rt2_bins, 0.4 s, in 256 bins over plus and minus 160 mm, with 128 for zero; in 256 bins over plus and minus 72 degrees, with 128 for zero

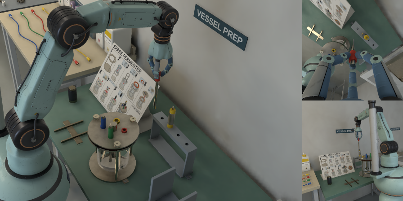R 507 -12 1221, 0 0 -100, 22 -98 0, 13, tips 0 -14 146, 13 8 146, -13 8 146. Base. Camera -193 -899 2036, 46 61 -65, 83 -55 8

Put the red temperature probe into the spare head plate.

0 56 116 144 128 127 110 255 128 128 128 128 128 128 127 127 129 128 128 128
